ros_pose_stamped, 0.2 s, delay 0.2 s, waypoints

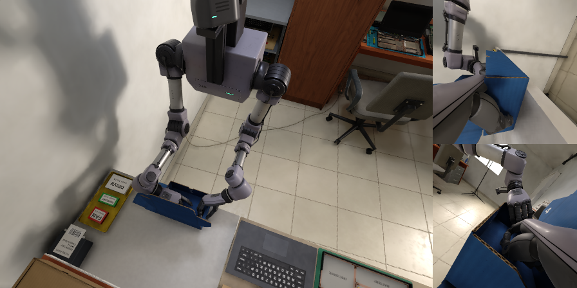R 481 -35 821, 0 28 -96, 0 96 28, 0, tips 33 78 95, 26 102 124, 5 40 64, -11 37 59, -27 36 54. L 497 102 848, 73 -8 -68, 4 100 -8, 10, tips 15 -34 124, 22 -61 125, 5 -58 126, -12 -58 122, -31 -59 109. Base. Camera 769 242 1921, -51 -18 -84, -35 94 1
right_pose: {position: {x: 0.4806, y: -0.0351, z: 0.8210}, orientation: {x: -0.002, y: -0.990, z: -0.142, w: 0.003}}
right_gripper: {position: 0.0000}
right_thumb: {thumb_x: 0.0326, thumb_y: 0.0778, thumb_z: 0.0946}
right_index: {index_x: 0.0256, index_y: 0.1020, index_z: 0.1240}
right_middle: {middle_x: 0.0050, middle_y: 0.0402, middle_z: 0.0640}
right_ring: {ring_x: -0.0112, ring_y: 0.0372, ring_z: 0.0587}
right_little: {little_x: -0.0269, little_y: 0.0364, little_z: 0.0542}
left_pose: {position: {x: 0.4971, y: 0.1017, z: 0.8481}, orientation: {x: 0.004, y: 0.916, z: -0.043, w: 0.399}}
left_gripper: {position: 0.0100}
left_thumb: {thumb_x: 0.0152, thumb_y: -0.0341, thumb_z: 0.1244}
left_index: {index_x: 0.0217, index_y: -0.0606, index_z: 0.1249}
left_middle: {middle_x: 0.0050, middle_y: -0.0577, middle_z: 0.1255}
left_ring: {ring_x: -0.0117, ring_y: -0.0577, ring_z: 0.1221}
left_little: {little_x: -0.0305, little_y: -0.0589, little_z: 0.1092}
base: {forward: 0.0000, left: 0.0000, turn_left: 0.000}

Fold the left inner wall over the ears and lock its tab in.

right_pose: {position: {x: 0.4801, y: -0.0232, z: 0.8293}, orientation: {x: -0.002, y: -0.990, z: -0.139, w: 0.003}}
right_thumb: {thumb_x: 0.0325, thumb_y: 0.0780, thumb_z: 0.0944}
right_index: {index_x: 0.0256, index_y: 0.1060, index_z: 0.1230}
right_middle: {middle_x: 0.0050, middle_y: 0.0399, middle_z: 0.0645}
right_ring: {ring_x: -0.0110, ring_y: 0.0372, ring_z: 0.0586}
right_little: {little_x: -0.0267, little_y: 0.0366, little_z: 0.0545}
left_pose: {position: {x: 0.4929, y: 0.1135, z: 0.8451}, orientation: {x: 0.005, y: 0.915, z: -0.043, w: 0.401}}
left_gripper: {position: 0.0083}
left_thumb: {thumb_x: 0.0152, thumb_y: -0.0331, thumb_z: 0.1244}
left_index: {index_x: 0.0217, index_y: -0.0566, index_z: 0.1249}
left_middle: {middle_x: 0.0050, middle_y: -0.0587, middle_z: 0.1255}
left_ring: {ring_x: -0.0119, ring_y: -0.0583, ring_z: 0.1219}
left_little: {little_x: -0.0295, little_y: -0.0538, little_z: 0.1092}
base: {forward: -0.0005, left: 0.0001, turn_left: 0.000}
